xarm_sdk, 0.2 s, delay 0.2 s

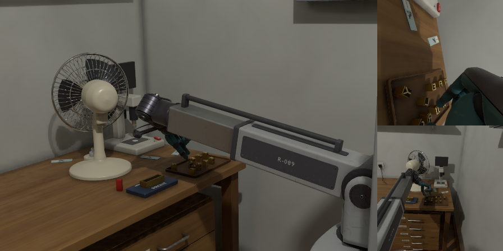R 708 -119 67, -42 -27 -86, 51 -86 2, 12, tips 15 26 122, 15 69 123, 6 37 87, -9 31 78, -18 32 71. Camera -311 1101 557, 62 -75 -24, -78 -63 -3
arm.set_servo_cartesian([707.6, -118.9, 67.1, 178.5, 30.2, 29.8])
arm.set_gripper_position(112)
arm.move_thumb(15.3, 25.6, 122.1)
arm.move_index(14.8, 69.0, 123.0)
arm.move_middle(6.2, 36.6, 86.8)
arm.move_ring(-8.6, 31.3, 78.2)
arm.move_little(-18.4, 32.1, 70.5)

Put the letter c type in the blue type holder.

arm.set_servo_cartesian([705.4, -120.1, 63.9, 180.0, 31.8, 30.1])
arm.set_gripper_position(110)
arm.move_thumb(15.2, 25.7, 122.1)
arm.move_index(14.5, 68.9, 123.0)
arm.move_middle(6.4, 37.0, 86.6)
arm.move_ring(-9.5, 31.1, 78.1)
arm.move_little(-18.3, 32.1, 70.9)
